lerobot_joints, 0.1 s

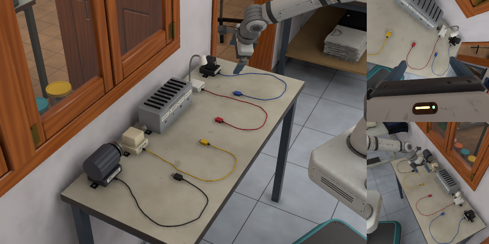R joints -35 8 111 -33 46 -4, 523 225 1096, 49 -12 -86, 73 -48 48, 110. Torso joints 471. Camera -548 1255 1925, 64 -48 -60, -60 -80 -1
{"j1.pos": -35.5, "j2.pos": 7.7, "j3.pos": 110.9, "j4.pos": -32.7, "j5.pos": 45.5, "j6.pos": -3.9, "grip.pos": 100, "t1.pos": 471.4}

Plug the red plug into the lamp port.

{"j1.pos": -32.1, "j2.pos": 12.4, "j3.pos": 106.1, "j4.pos": -18.8, "j5.pos": 39.7, "j6.pos": 3.0, "grip.pos": 100, "t1.pos": 471.4}
